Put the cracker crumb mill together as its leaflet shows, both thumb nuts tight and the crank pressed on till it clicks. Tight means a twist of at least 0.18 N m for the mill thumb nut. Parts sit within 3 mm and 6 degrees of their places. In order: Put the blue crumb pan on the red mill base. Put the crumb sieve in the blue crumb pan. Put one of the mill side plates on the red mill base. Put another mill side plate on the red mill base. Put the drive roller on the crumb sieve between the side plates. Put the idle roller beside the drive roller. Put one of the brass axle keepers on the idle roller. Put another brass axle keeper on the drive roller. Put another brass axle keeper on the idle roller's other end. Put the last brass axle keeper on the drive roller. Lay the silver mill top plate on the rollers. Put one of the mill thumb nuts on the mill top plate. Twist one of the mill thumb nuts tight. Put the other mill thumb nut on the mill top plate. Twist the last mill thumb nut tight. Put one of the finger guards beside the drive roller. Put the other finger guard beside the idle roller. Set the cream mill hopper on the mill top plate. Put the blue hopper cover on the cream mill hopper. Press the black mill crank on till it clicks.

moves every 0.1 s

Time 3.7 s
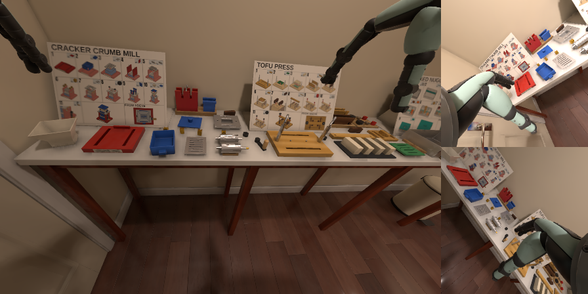C540 R550515302500600500470500595080t513490603i518589604m503590605e616517277 L446519295500600500530500405080t513510603i518411604m503410605e396504233 E482524

R500498498 L500499499
R500497498 L500497498
R500493498e500495498 L500493497e501494497
R500489497501500500500e501489496 L500489497501500500500e502488494
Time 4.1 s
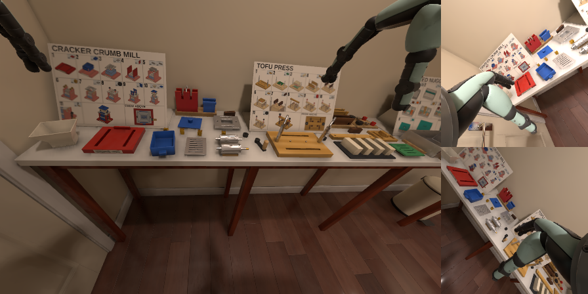C540 R550514303500600500470500595080t513490603i518589604m503590605e615517277 L445518295500600500530500405080t513510603i518411604m503410605e396504232 E482524

R500485496e502485494 L500485496e502484494
R500482496e502481493 L500482496e503481494
R500479497e502478493 L500479498e504478494
R500476498e501476494 L500476499e504476494
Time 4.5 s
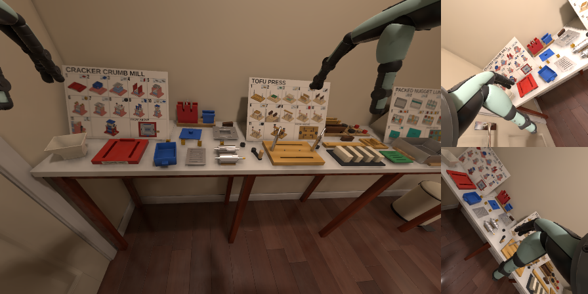C538 R549516308500600501470499595080t513490603i518589604m503590605e614519280 L444520300500600501530501405080t513510603i518411604m503410605e396505234 E482524

R499473498e500474494 L500474499e505475494
R500475499e500476494 L500476499e505477495
R500481499e502480495 L500481499501500500500e503480496
R499480499e502479495 L499481499e502480496
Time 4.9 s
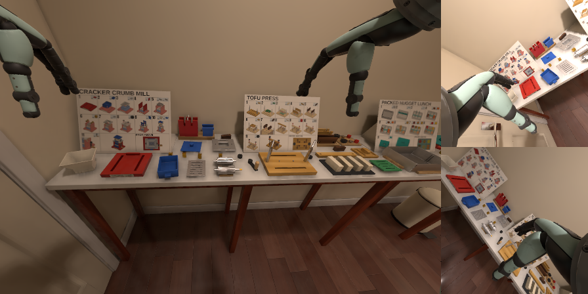C535 R546519315500600500469500595080t513490603i518589604m503590605e612520284 L441522306500600501531501405080t513510603i518411604m503410605e396506238 E482524

R499478499e501477494 L500479498e503478495
R500478498e501478495 L500478498e504478496
R500479498e501479495 L500479499e504479497
R500480499e501479495 L500480499e504480497
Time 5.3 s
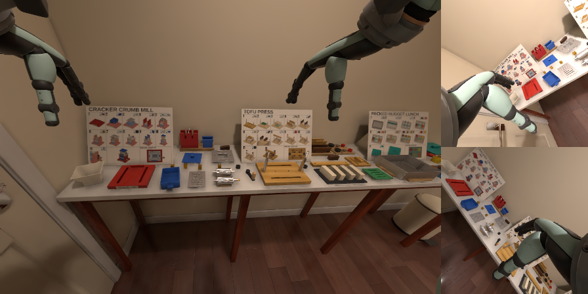C532 R544521321500600500469500595080t513490603i518589604m503590605e611521288 L439524312500600501531501405080t513510603i518411604m503410605e395507241 E482524

R499481499e501480496 L499481499e503481497
R499480499e500480496 L499481499e503481497
R499480499e500480497 L500480499e503481498
R500480499e501480497 L500481499e503481498
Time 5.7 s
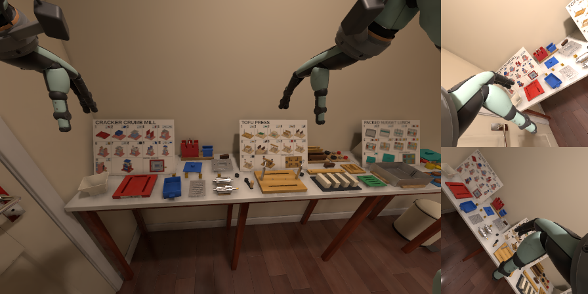C530 R542522326500600500469500595080t513490603i518589604m503590605e609522291 L438526317500600501531501405080t513510603i518411604m503410605e395509244 E482524

R500478499e500479496 L499479499e503479498
R500479499e500479497 L499479499e503480498
R499480499e500479497 L500480499e503480498
R499479499e500479497 L500479499e504479498
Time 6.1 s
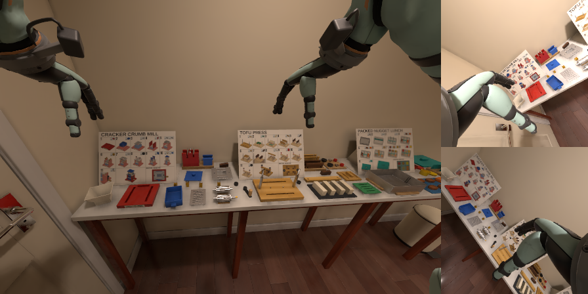C528 R541524330500600500469500595080t513490603i518589604m503590605e608521293 L436527321500600501531501405080t513510603i518411604m503410605e395508246 E482524

R499479499e500479497 L499480499500500500500e503480498
R500480499e500480497 L499481499e502481499
R500479499e500480498 L500479499e503480499
R499480499e500480498 L500479499500500500500e503480499
